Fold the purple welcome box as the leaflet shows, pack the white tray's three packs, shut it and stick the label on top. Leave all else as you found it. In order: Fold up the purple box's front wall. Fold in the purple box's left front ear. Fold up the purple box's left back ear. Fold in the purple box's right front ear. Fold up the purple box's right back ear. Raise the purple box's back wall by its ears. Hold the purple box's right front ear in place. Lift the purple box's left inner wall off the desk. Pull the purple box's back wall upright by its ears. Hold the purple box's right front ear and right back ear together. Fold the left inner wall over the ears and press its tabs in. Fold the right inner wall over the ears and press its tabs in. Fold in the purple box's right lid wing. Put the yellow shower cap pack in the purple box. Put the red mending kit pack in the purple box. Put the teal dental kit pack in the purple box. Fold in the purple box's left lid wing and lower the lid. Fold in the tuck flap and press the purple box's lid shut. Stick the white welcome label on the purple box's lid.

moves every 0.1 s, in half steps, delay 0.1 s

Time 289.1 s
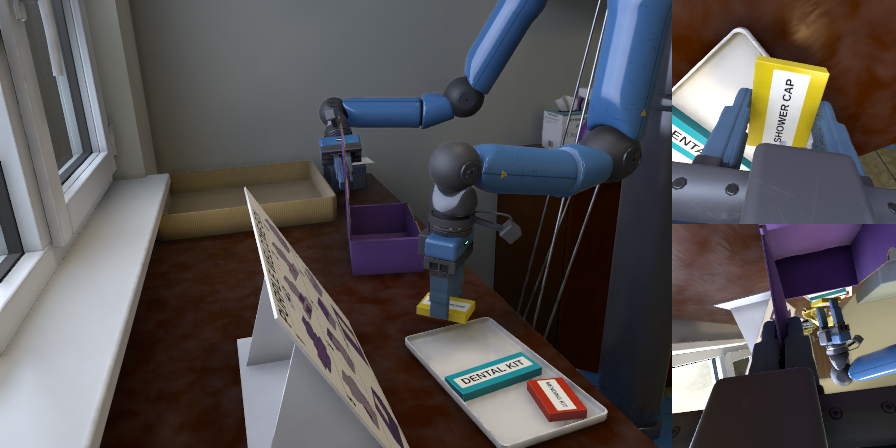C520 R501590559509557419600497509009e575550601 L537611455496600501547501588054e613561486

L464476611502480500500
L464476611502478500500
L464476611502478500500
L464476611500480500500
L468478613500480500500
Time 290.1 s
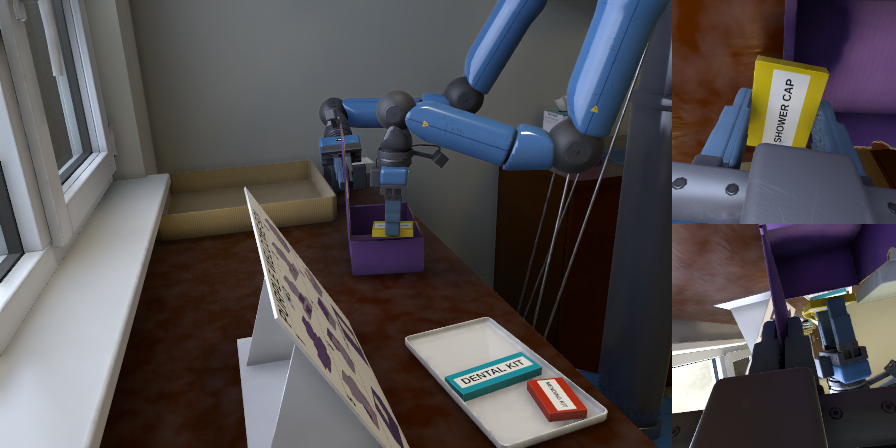C520 R501590559509557419600497509009e575550601 L523601518495600500511501599054e602559496

L496504620502486500500
L496518614502486500500
L495550590502490500500
L496580562500494500500
L499584532
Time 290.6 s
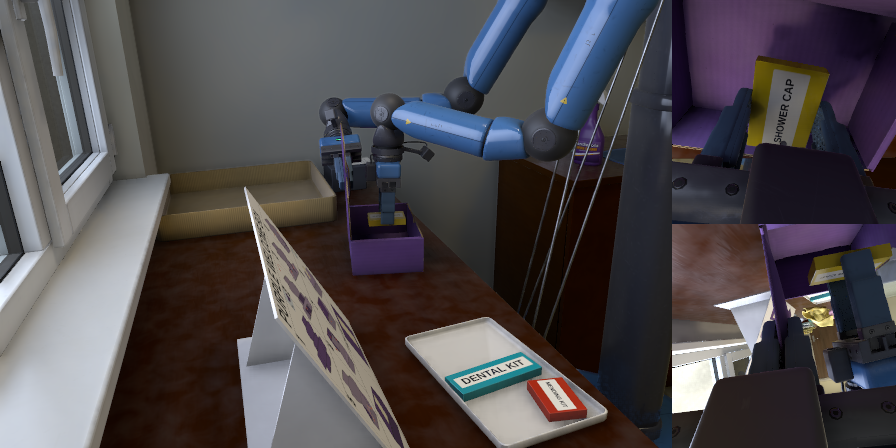C520 R501590559509557419600497509009e575550601 L522609547495600499499501600054e594555506

L500572510
L500550500
L500528498
L500512500
hold
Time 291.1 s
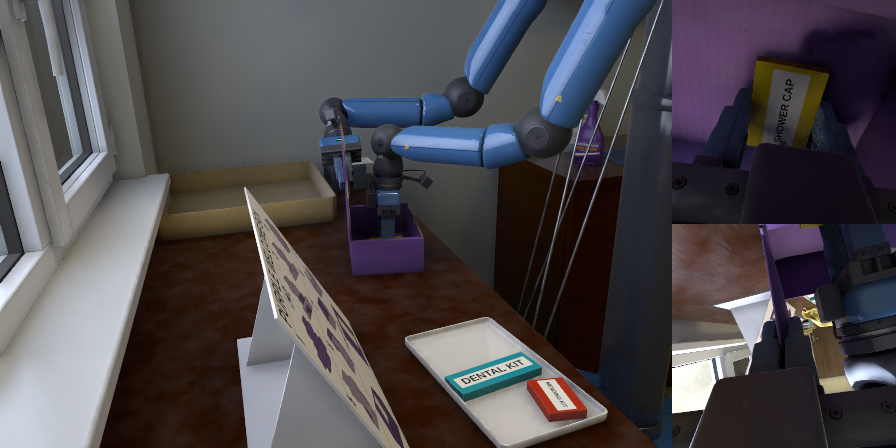C520 R501590559509557419600497509009e575550601 L522623549495600499499501600054e592554508

hold
L502502498500500500510
hold
hold
hold
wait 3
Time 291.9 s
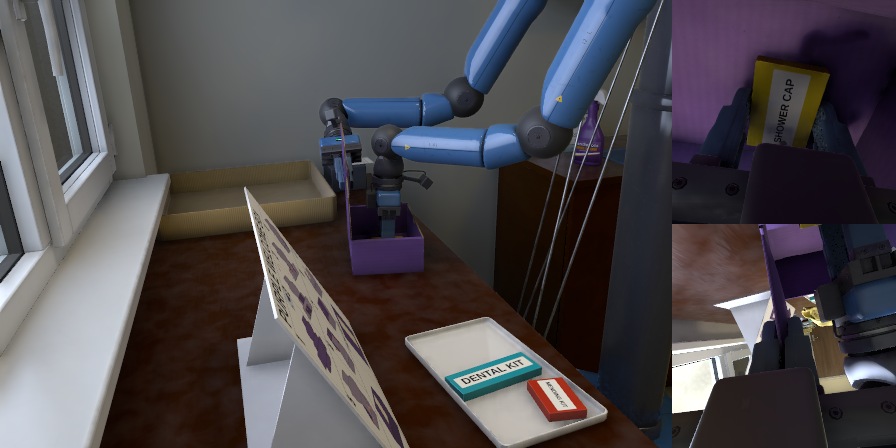C520 R501590559509557418600497509009e575550601 L522623549495600499499501600063e593555508

hold
L500494500500498500500
L498470502500496500500
L498442498500492500500
L500414486500480500500
L505402468500466500500
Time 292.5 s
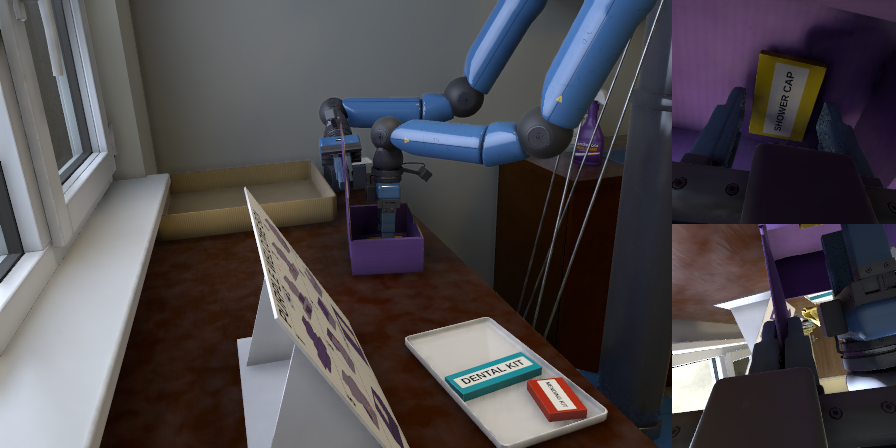C520 R501590559509557418600497509009e575550601 L521617549495600499495500600064e593555508

L506428432500450500500
L507464398500440500500
L506488380500440500500
L502498376498446500500
L502502376498450498500
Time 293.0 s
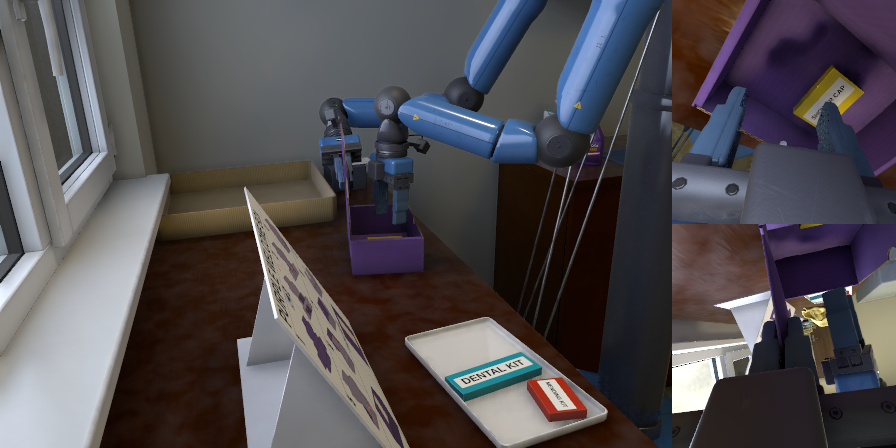C520 R501590559509557418600497509009e575550601 L523601528495600498451499587064e599558500

L504502376498450500500
L514502378498456500500
L530502381498462500500
L542502385498468500500
L550504388500472500500
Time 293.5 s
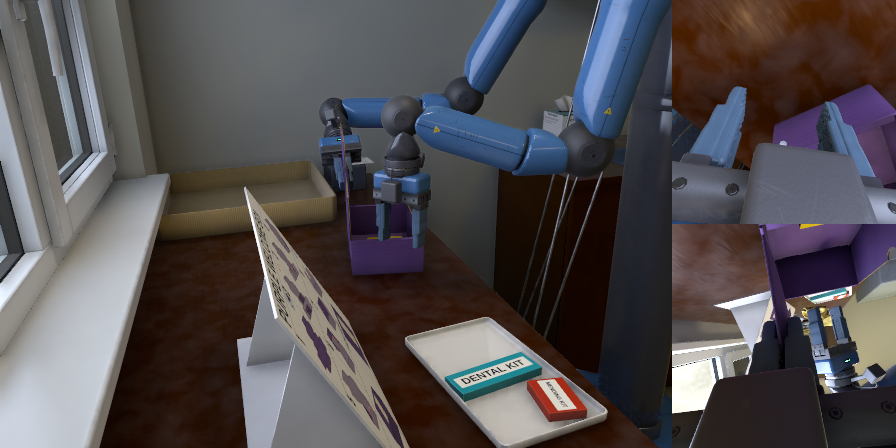C520 R501590559509557418600496509009e575550601 L526602494497600496418500558064e606560492

L554504388500474500500
L556504388498474500500
L556506390498474500500
L554504390498476500500
L554504388498476500500
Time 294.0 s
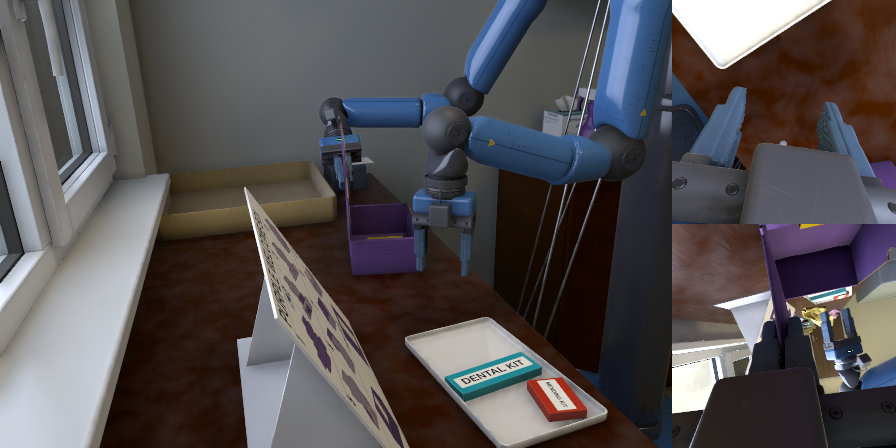C520 R501590559509557418600497509009e575550601 L541603464498600496406500535064e617561489

L554504388498474500500
L554504390498474498500
L554504388498474498500
L554508388498474500500
L551514394498474500500
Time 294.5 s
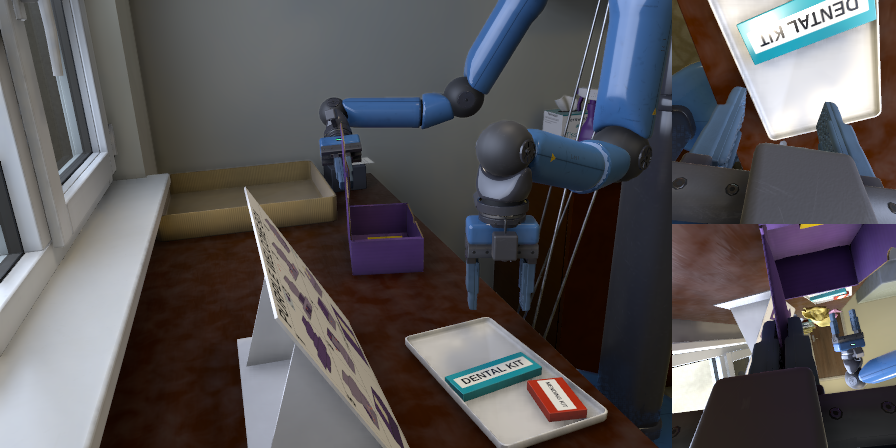C520 R501590559509557418600497509009e575550601 L556604433500600496401500511064e616561486

L541522413498478500500
L530528439498482498500
L515520468498490498500
L504506490
hold
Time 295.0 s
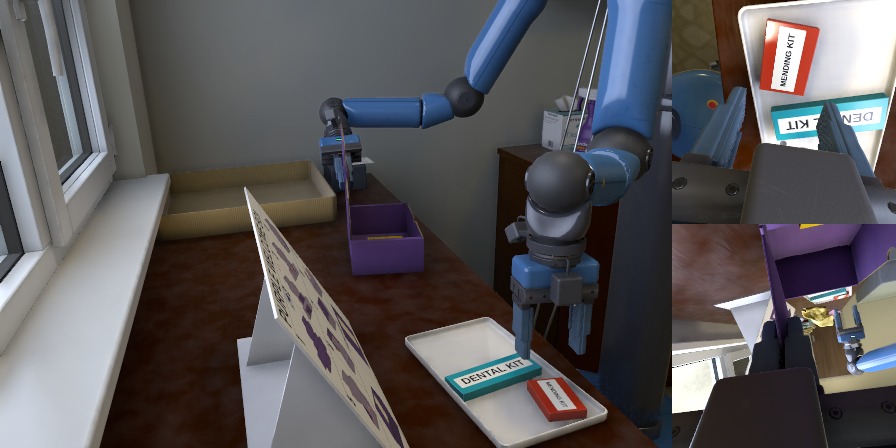C520 R501590559509557419600497509009e575550601 L566609413501600495400500492064e613560479

hold
L501518482500500500494
L503538466500498502500
L503542468
L503538480
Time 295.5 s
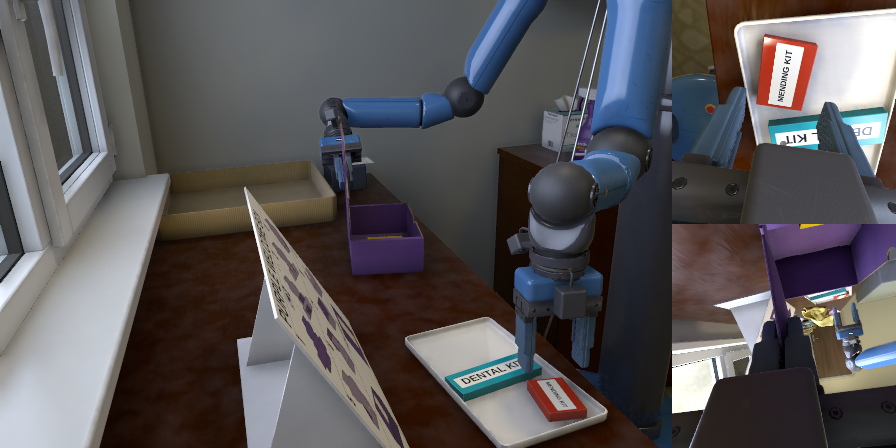C520 R501590559509557418600497509009e575550601 L566613409500600495400500491063e612560477

L500532492
L500528500
L500516500
hold
hold
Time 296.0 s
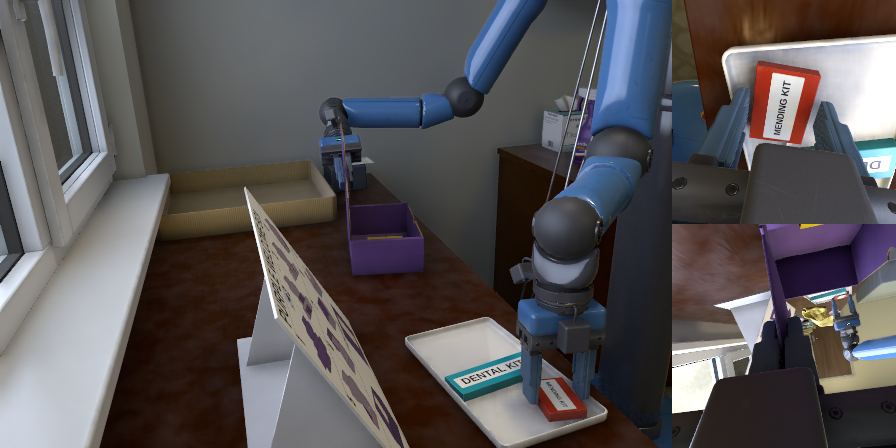C520 R501590559509557418600497509009e575550601 L566622407500600495400500491058e611559475

hold
L498500500
L496500500
L494498500
L494498500
hold
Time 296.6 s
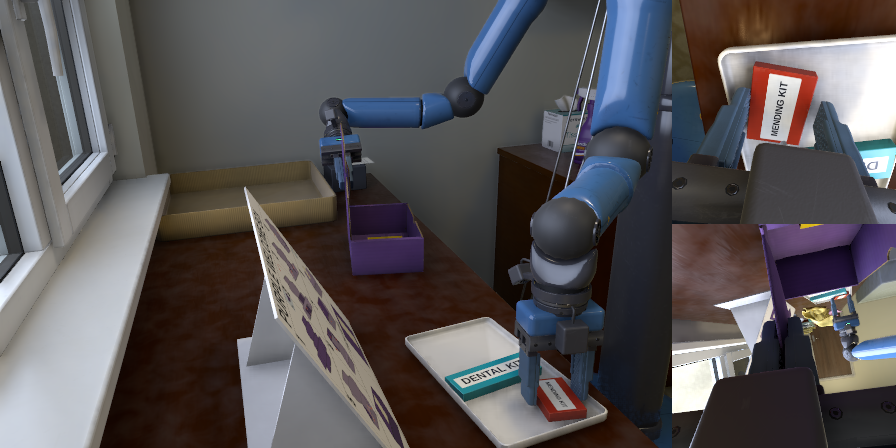C520 R501590559509557418600497509009e575550601 L565622406500600495400500491058e611559475

hold
L500504500
L500508500
hold
hold
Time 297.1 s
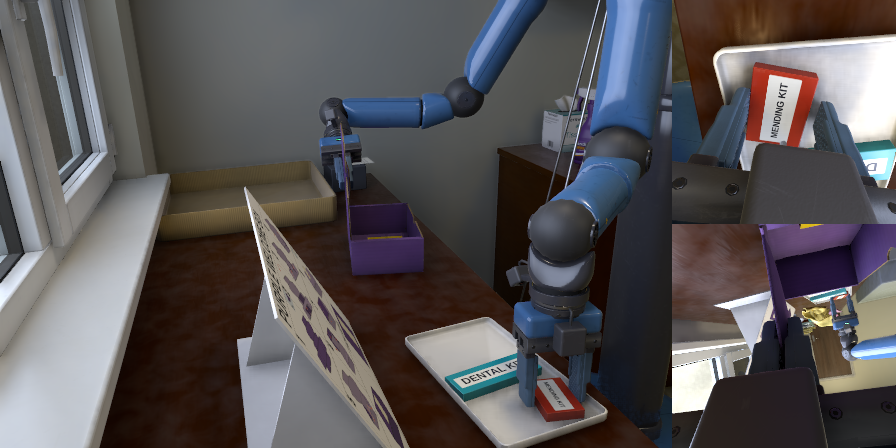C520 R501590559509557419600497509009e575550601 L565623406500600495400500491058e611559475

hold
L500500500500500500497
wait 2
L500498500500500500497
hold
L500500500500500500497
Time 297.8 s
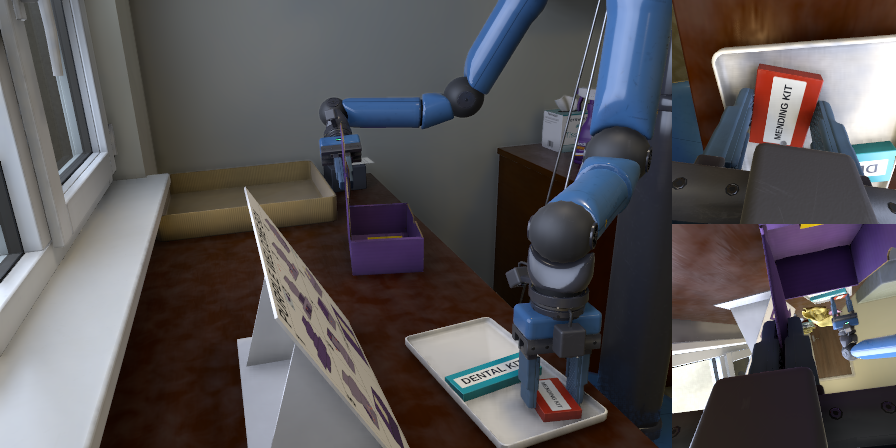C520 R501590559509557419600497509009e575550601 L565623406500600495400500491052e611559475

hold
L502500500500500500497
hold
L500500500500500500497
L498484504
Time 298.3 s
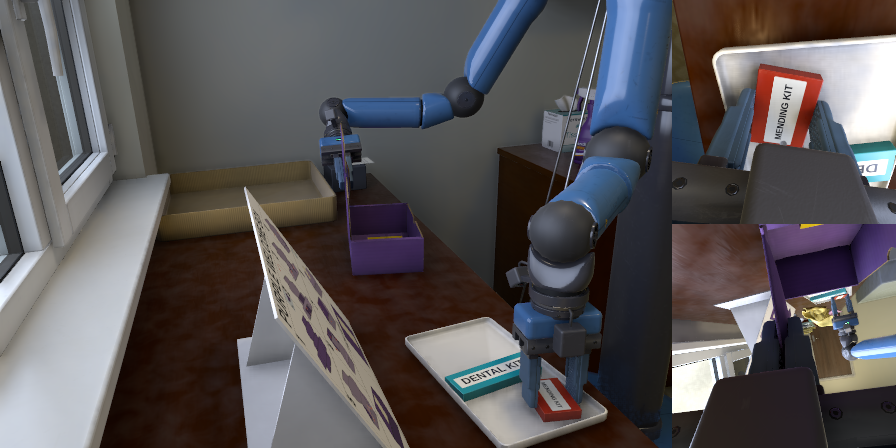C520 R501590559509557418600497509009e575550601 L565623406500600495400500491049e611559475

L498458508500500500497
L487448534
L468458575
L455472605
L450480614500502500500
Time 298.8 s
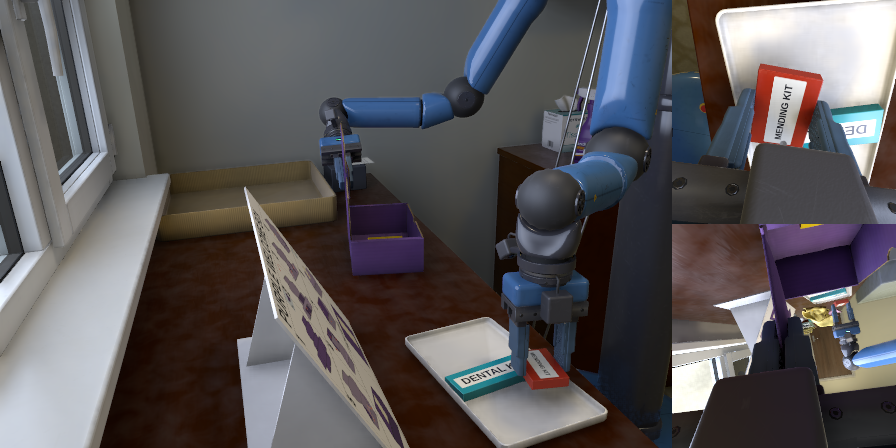C520 R501590559509557419600497509009e575550601 L561614415500600494400500491049e612560479

L450484614
L450484614
L450484614502502500500
L450486616
L448486616502502500500
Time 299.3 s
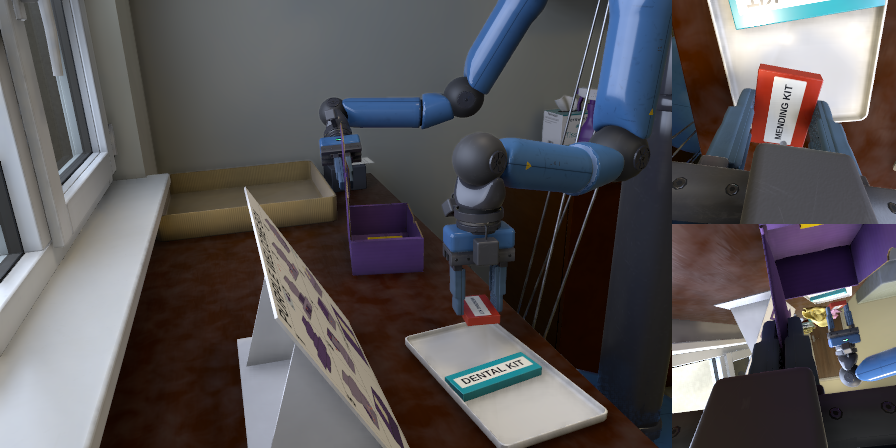C520 R501590559509557419600497509009e575550601 L548609443500600494400500492049e617561488

L448486614
L448484614
L450484616502502500500
L448484616
L448486614502502500500
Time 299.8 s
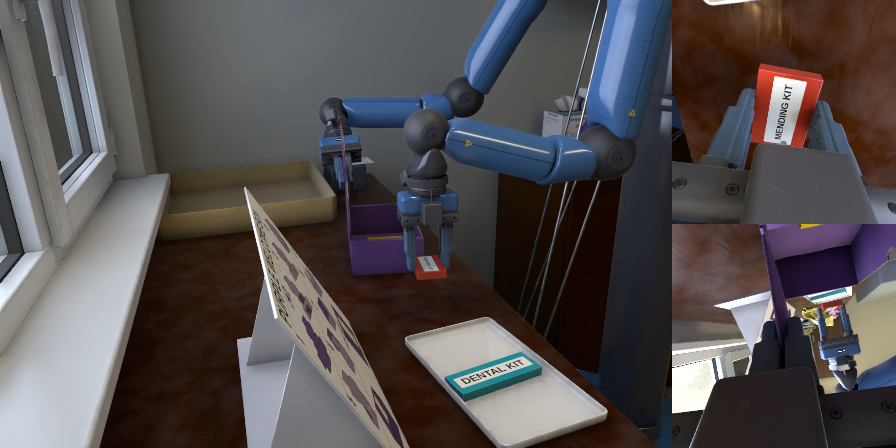C520 R501590559509557419600497509009e575550601 L533604478501600494400500494049e611561489

L456488619
L470490623502502502500
L482494625500504502500
L490500626500504500500
L492524614
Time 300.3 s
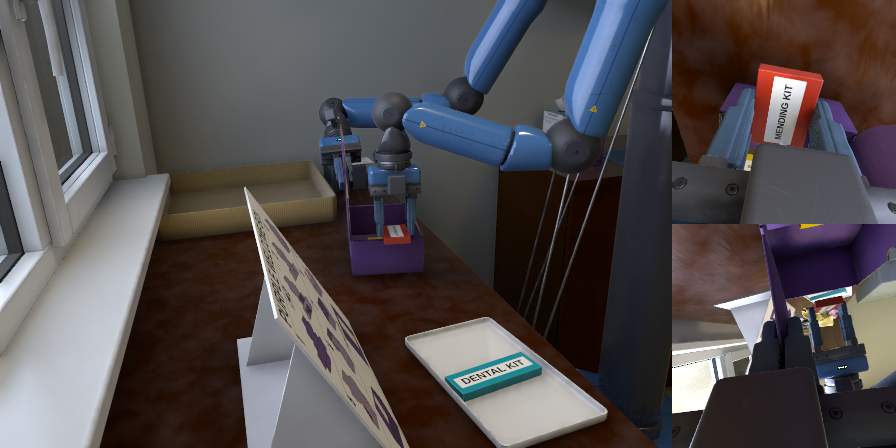C520 R501590559510557419600496509009e575550601 L523601512500600494400500497049e600558496

L489562592
L490584560502502500500
L495584528
L500568506
L500542500
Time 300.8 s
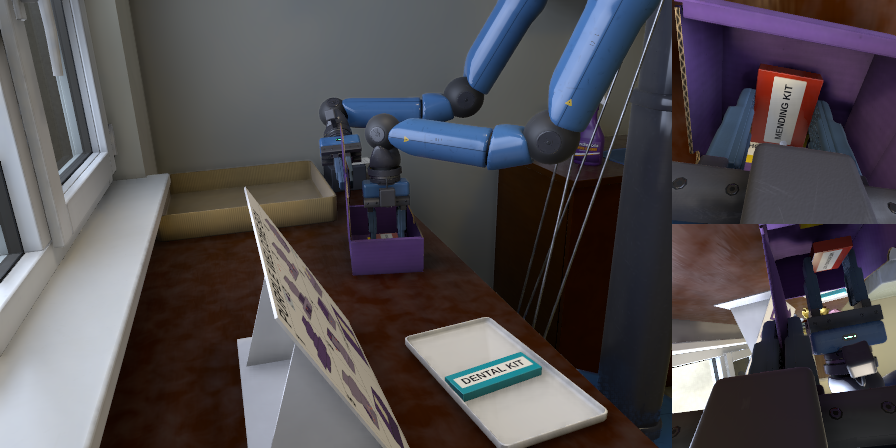C520 R501590559510557418600496509009e575550601 L521617533500600493400500499049e594556503

L500520500
hold
hold
L500502500500500500510
hold
hold
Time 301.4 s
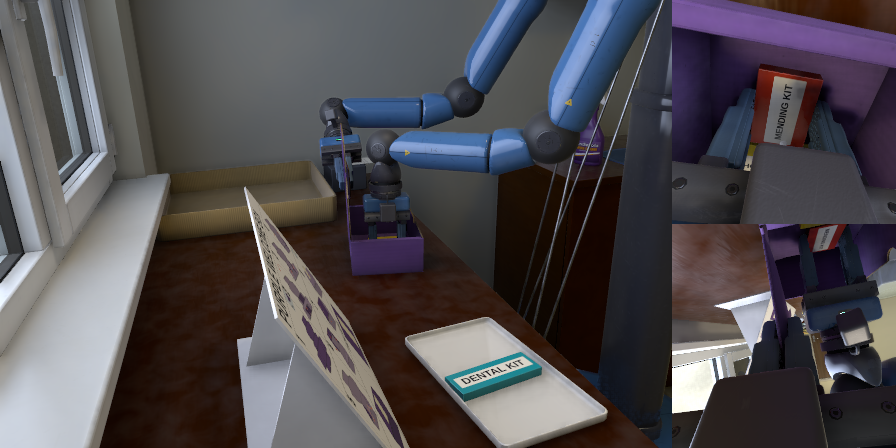C520 R501590559509557419600497509009e575550601 L521623533500600494400500499049e594556503

hold
hold
hold
L500494500
L500472498500502500500
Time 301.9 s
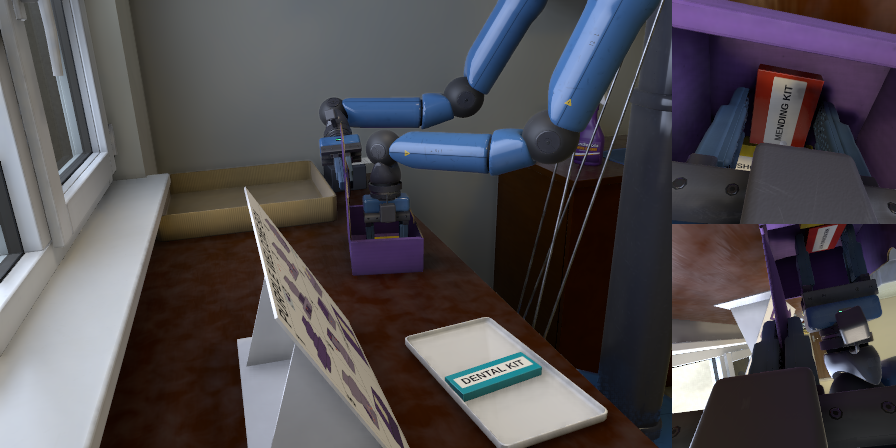C520 R501590559509557419600497509009e575550601 L521623533500600494400500499059e594556503

L502444496500506500500
L504416486500514500500
L507404470500524500500
L510428434500540500500
L511462400500556498500
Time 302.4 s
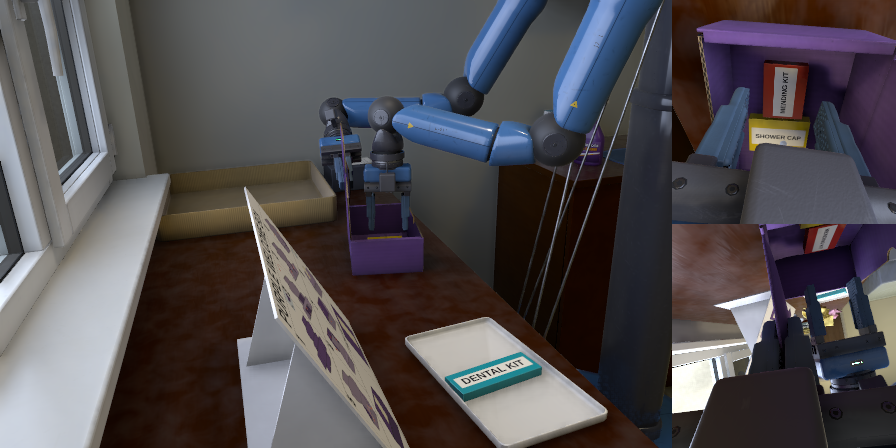C520 R501590559509557418600497509009e575550601 L522604528498600495401499514059e596557501

L508488384500562498500
L506500380498560500500
L516504380498548500500
L528504385498536500500
L538504387498530500500
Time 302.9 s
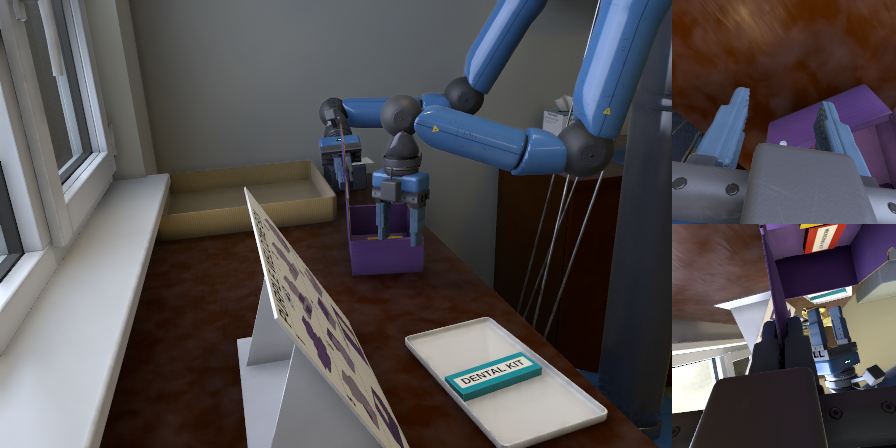C520 R501590559510557419600496509009e575550601 L525601496496600496420499560059e605560492

L542506387498524500500
L544506387498522500500
L544506387498522498500
L544506387498522498500
L544504387498522500500
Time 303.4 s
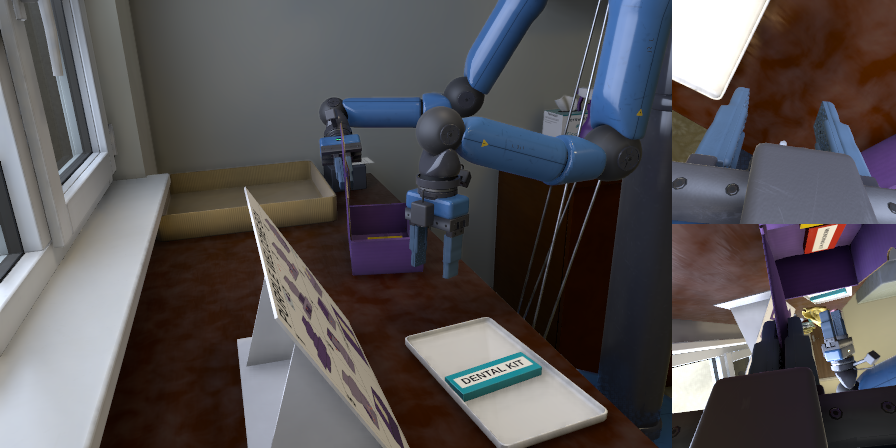C520 R501590559509557419600497509009e575550601 L537603465496600497437500577059e614561489

L546504387498520500500
L546506389498520500500
L544510389500522500500
L541516393500522500500
L535524413498518500500
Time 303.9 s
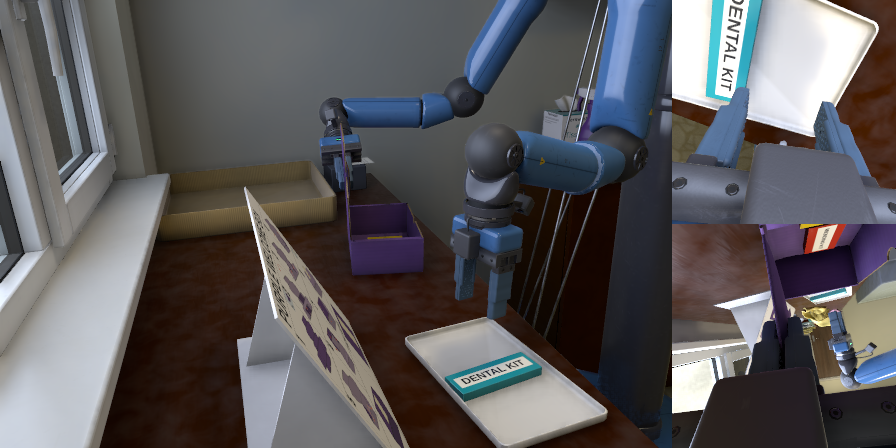C520 R501590559509557418600497509009e575550601 L549604434495600498454499589059e614561485

L524528439498514498500
L513520466
hold
L500500500498500500500
hold
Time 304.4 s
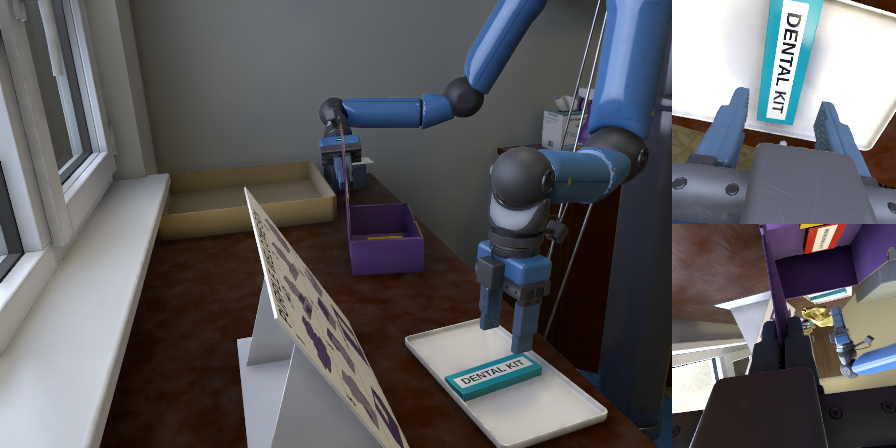C520 R501590559509557419600497509009e575550601 L553609423495600498461500592059e612560481

L498502498500500500494
L488522492
L476540487498498500500
L478544489
L486540494
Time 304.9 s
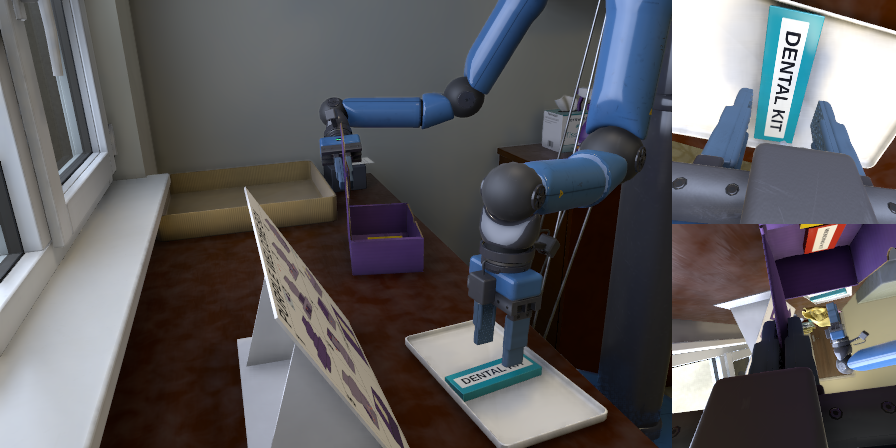C520 R501590559509557418600497509009e575550601 L551614422495600498461500592053e610560479

L494536498500500502500
L500530500
L502518500
hold
hold
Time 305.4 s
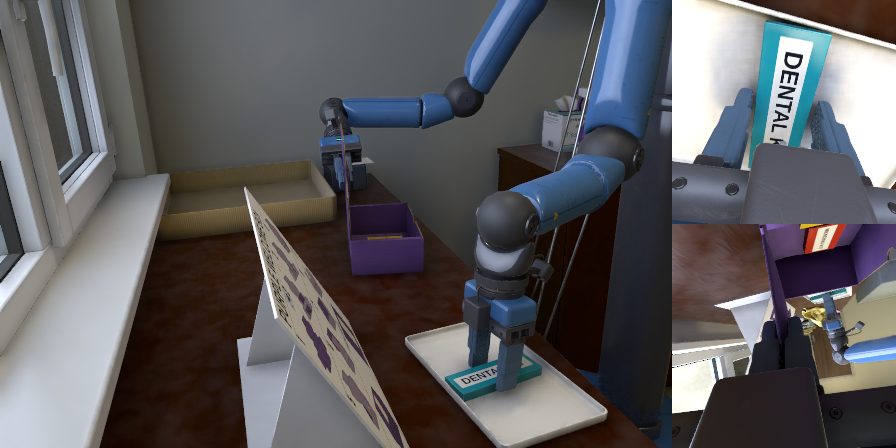C520 R501590559509557419600497509009e575550601 L549623421495600497461500592053e609559478

hold
L500498500500500500497
hold
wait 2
L500500500500500500497
hold
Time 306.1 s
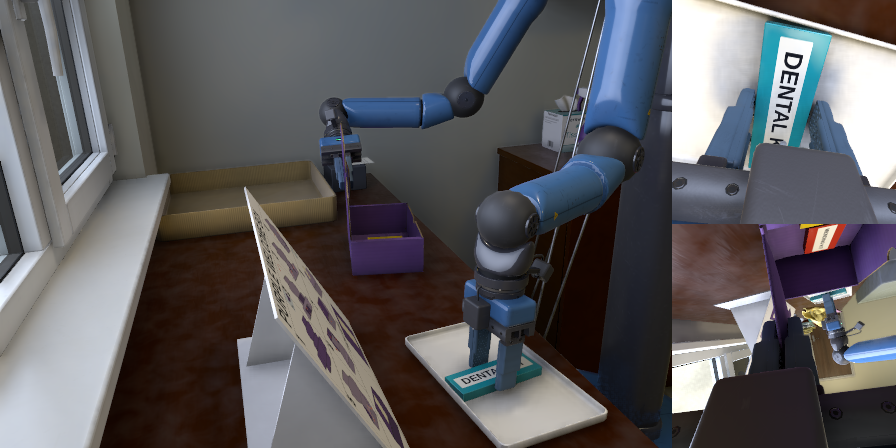C520 R501590559509557419600497509009e575550601 L549623421495600497461500592050e609559478

L500500500500500500497
hold
L502500500500500500497
hold
L500486502500498500497
L498460506
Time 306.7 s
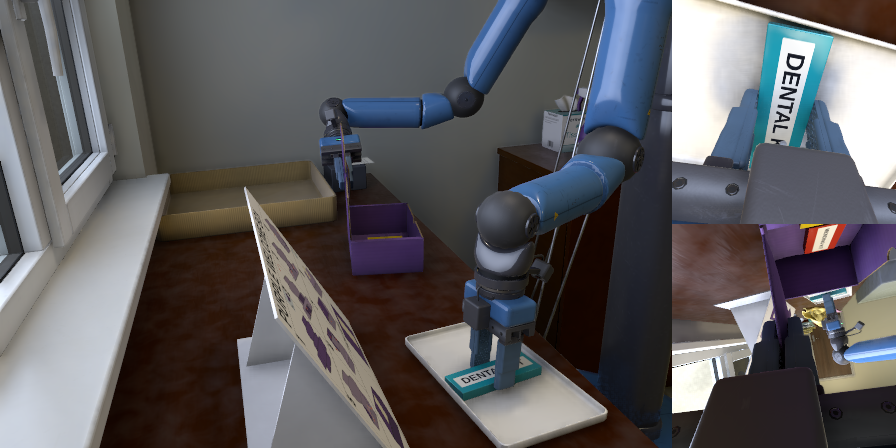C520 R501590559509557418600497509009e575550601 L549623421495600497460500592044e609559478

L491448530500492500497
L480454569500480500500
L469466599500474500500
L466476609500472500500
L466482609502470500500
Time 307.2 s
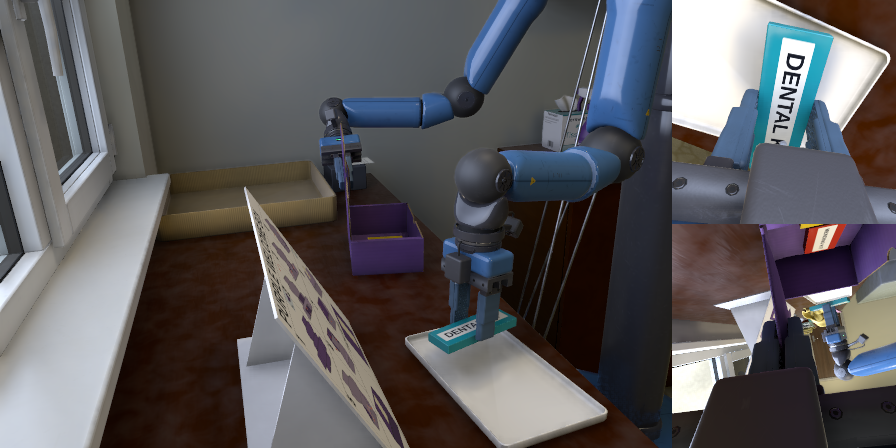C520 R501590559509557419600497509009e575550601 L543611437495600496447501585044e612560483

L464484609502468500500
L464484609502470500500
L464484611502470500500
L464482611502470500500
L464482611502470502500
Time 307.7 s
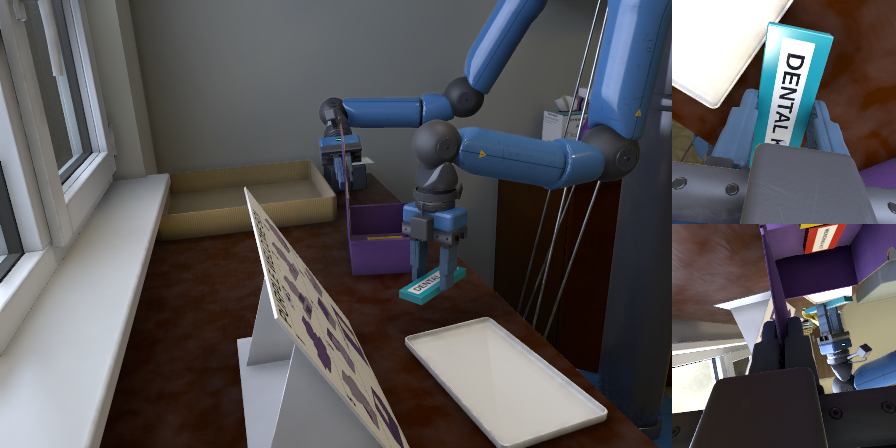C520 R501590559509557419600497509009e575550601 L534607468497600495424501565044e613561488

L464482611502468502500
L464482611502468500500
L468484611502470500500
L474488613502468500500
L482492615502466500500
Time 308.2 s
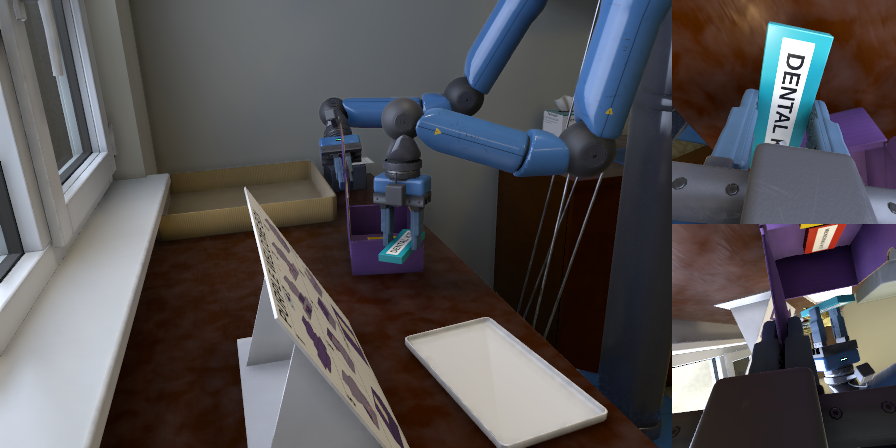C520 R501590559509557419600497509009e575550601 L525602498498600494408500540044e605560492

L490494618500464500500
L496496618500464500500
L496500618502466502500
L494518610502470502500
L491548596502476500500
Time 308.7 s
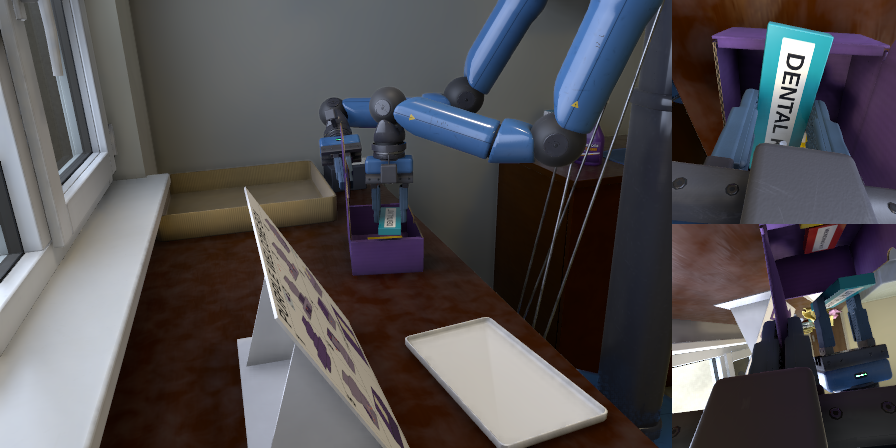C520 R501590559509557419600497509009e575550601 L523602531499600493400499508044e596557501

L492568568502484500500
L495572534502492500500
L498560510
L500540500
L500520500
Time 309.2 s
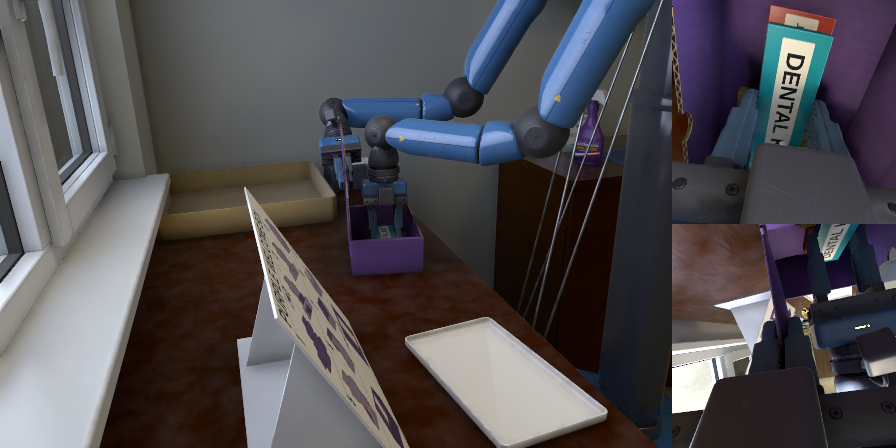C520 R501590559509557418600496509009e575550601 L521618543500600494400500498044e591554508

hold
hold
L500504500500500500514
hold
hold
hold
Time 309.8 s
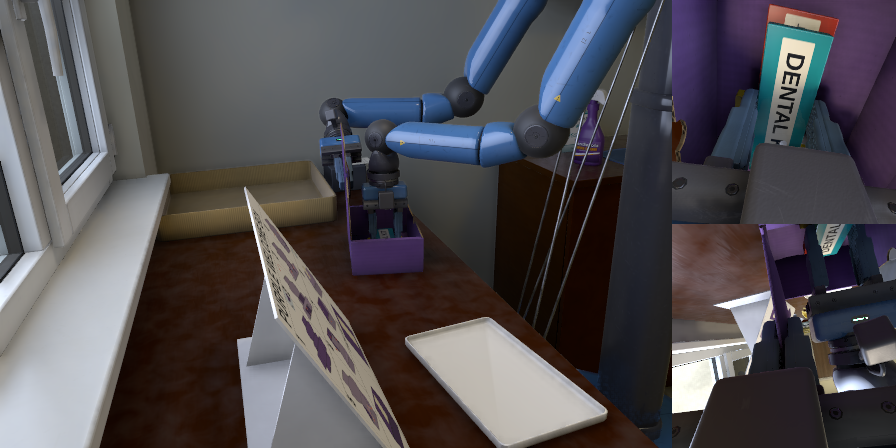C520 R501590559509557418600497509009e575550601 L521620543500600494400500498049e591554508

hold
hold
L502494500
L504470498
L504442494502500500500
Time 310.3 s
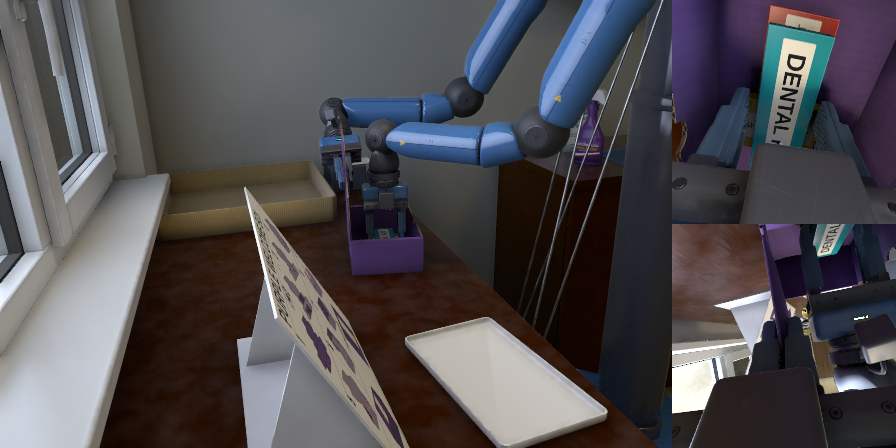C520 R501590559509557419600497509009e575550601 L521619543500600494400500498058e591554508

L507420478508500500500
L509414454516500499500
L510436424528500499500
L509462400538500499500
L506474390544500499500
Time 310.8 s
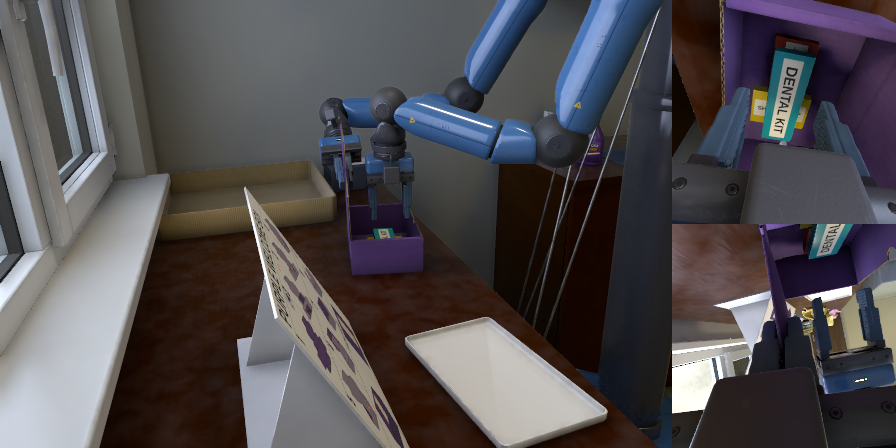C520 R501590559509557418600497509009e575550601 L523600530500599511400500498058e597557500

L500476390548500500500
L489478394554498498500
L479480397558498498500
L453482410556500500500
R500500500 L428484428550500500500
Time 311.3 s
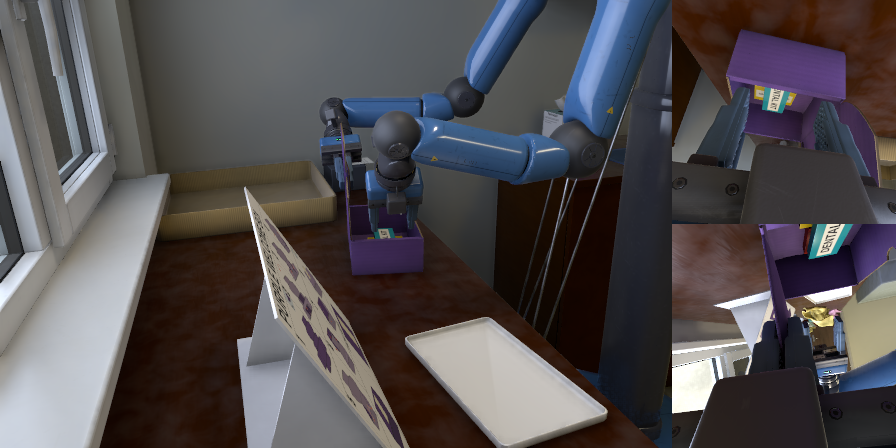C520 R501590559509557418600497509009e575550601 L520594500500581559400502497058e599558486

L407486455536500499500
L399490481522498499500
L404494507516498501500
L413494527514500500500
L431496542510500500500
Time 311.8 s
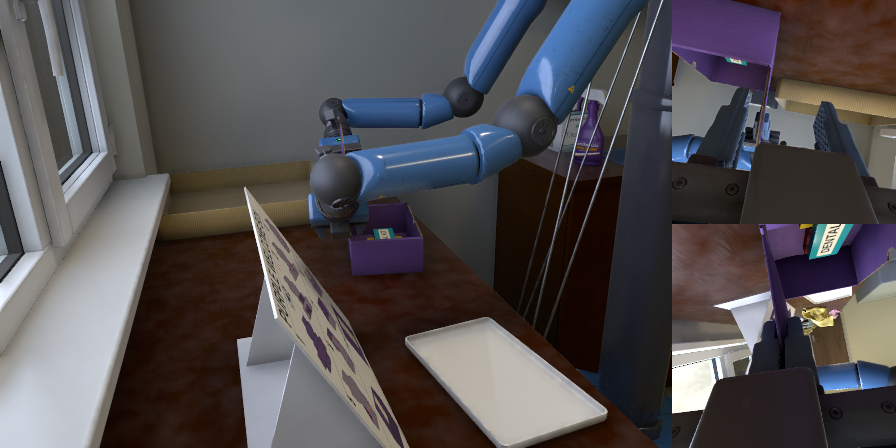C520 R501590559510557419600496509009e575550601 L497591492500562579400503498058e572544473

L464498557
L490502558
L501500532
hold
L502500500
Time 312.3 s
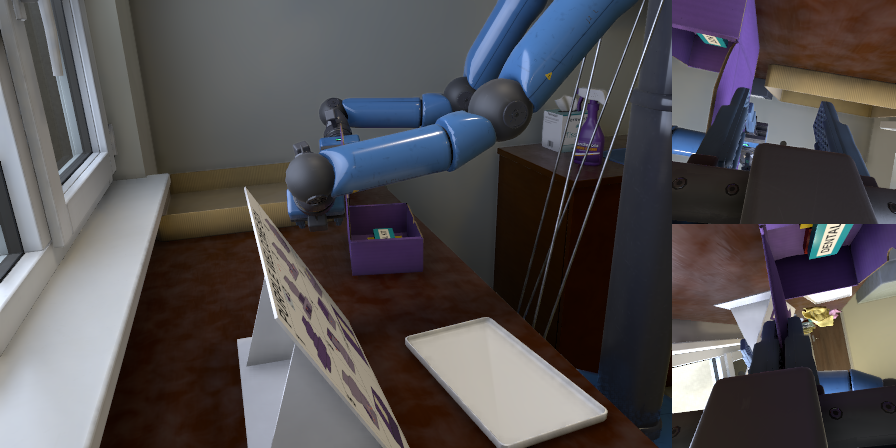C520 R501590559509557418600497509009e575550601 L488590504500558581400503498058e563538475

hold
L506502500
L520500501502498498500
L536498503
L550496508502500500500
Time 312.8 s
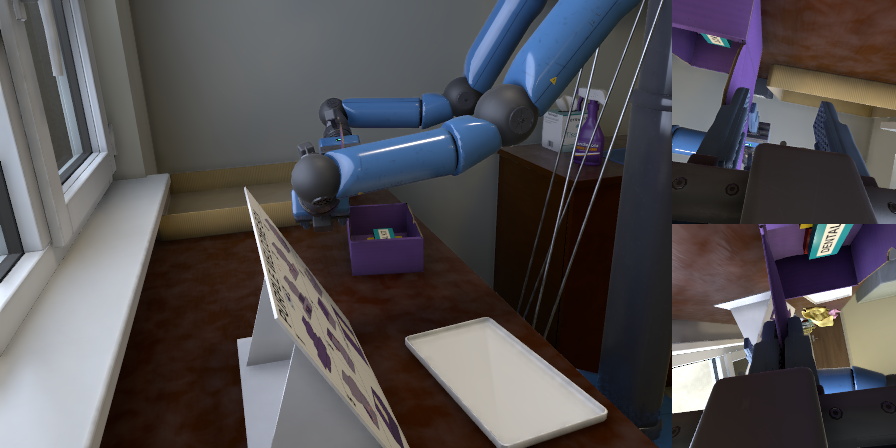C520 R501590559510557418600496509009e575550601 L491591504500557582400504497058e566540476

L556496516
L551498532
L541500545
L526500557
L512498560
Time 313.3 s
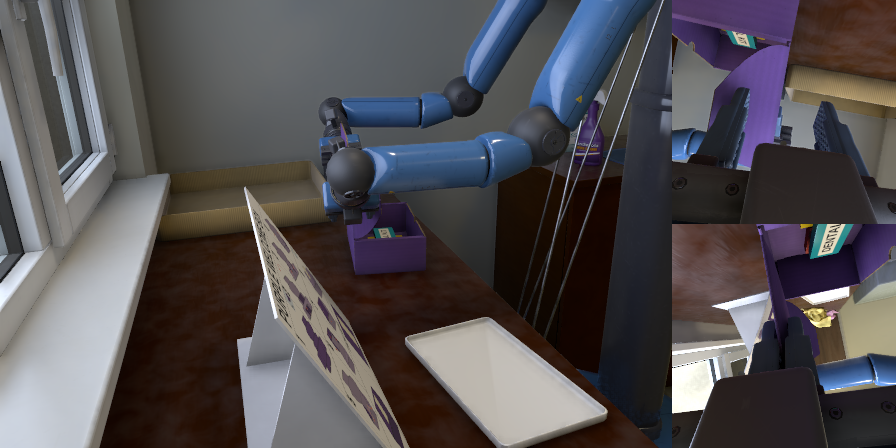C520 R502590559511557419599496510009e575550601 L502590510500557582400503497058e580551480

L498500560
L484500556
L479500541
L481500525
L490500510
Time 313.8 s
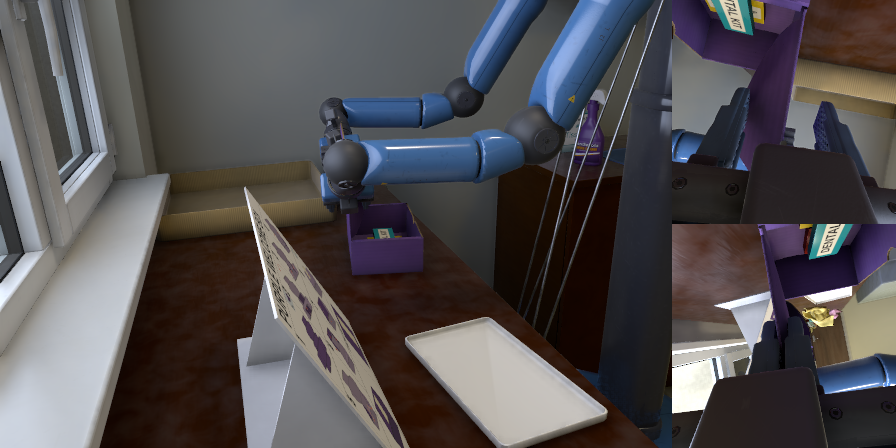C520 R501590559509557419600497509009e575550601 L501590525500557582400504498058e580551486

hold
L500498500
hold
L500498502500500500460
L502500502500502500460
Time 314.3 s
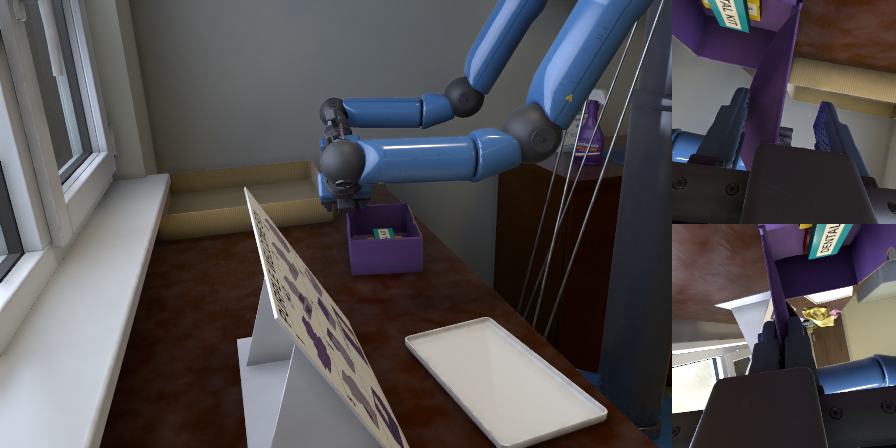C520 R501590559509557418600497509009e575550601 L500590526500557582400504498058e579551486

L504500504500506500460
L506500504500506500500
L504498504500506500460
L504498504500506500460
L504498502500504500500
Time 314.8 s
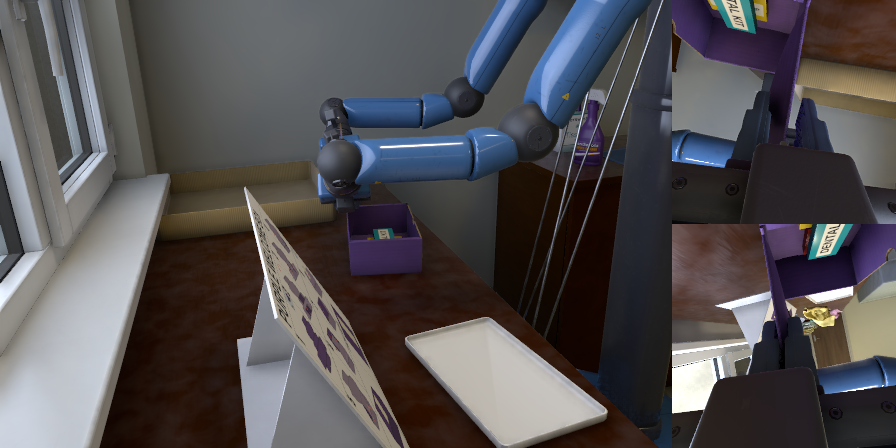C520 R501590559509557418600497508009e576550601 L501590527505557582400504503019e578550486

hold
hold
hold
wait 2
R504500500500498510500 L506500500500500510500
R510500498499500520500 L512500500499500520500
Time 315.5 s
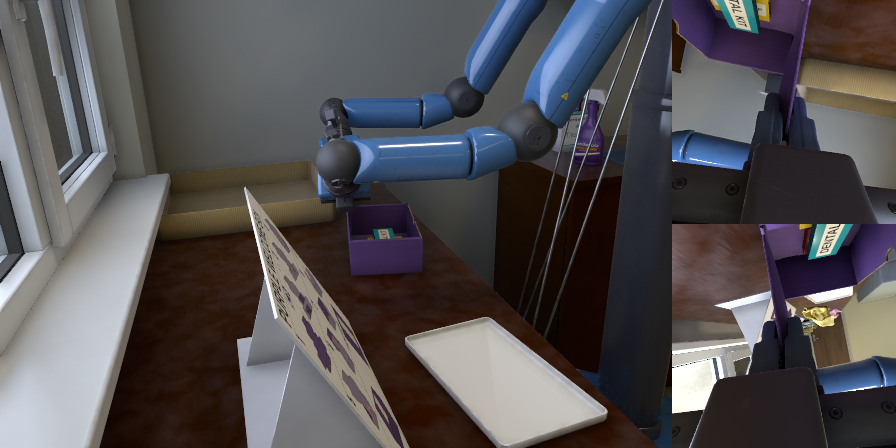C520 R501590559509557418600498509009e575550601 L501590527505557582400503505009e577550486

R516500499499500528500 L518502501499500528500
R520502499501500534500 L522502501499500536500
R522504499499500538500 L524504503499500538500
R522506499499500538500 L524508503499500538500
R520508499499500538500 L522510503501500538500
